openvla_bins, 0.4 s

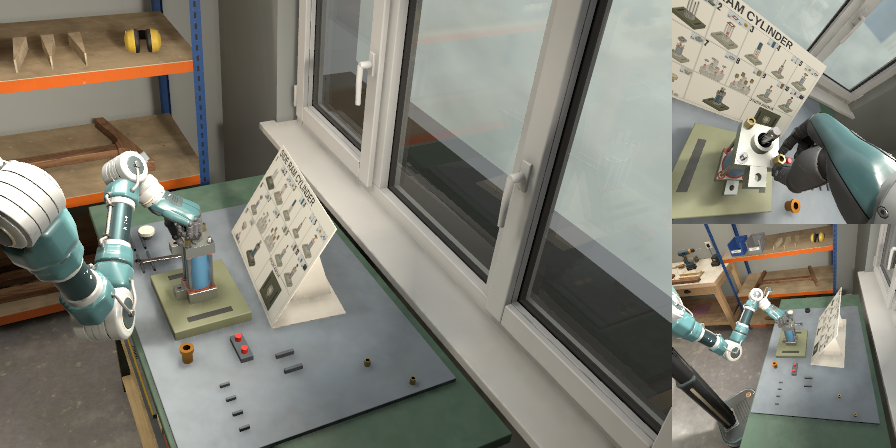R -340 36 1549, -1 81 58, 100 -4 8, 7, tips 14 32 125, 16 63 126, 7 45 70, -10 42 62, -22 41 55. Base. Camera 1920, 6 -83 -56

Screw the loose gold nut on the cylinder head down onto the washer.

128 128 129 128 128 128 0 123 135 128 133 121 128 128 128 128 128 128 128 128 128 128 128 128 128
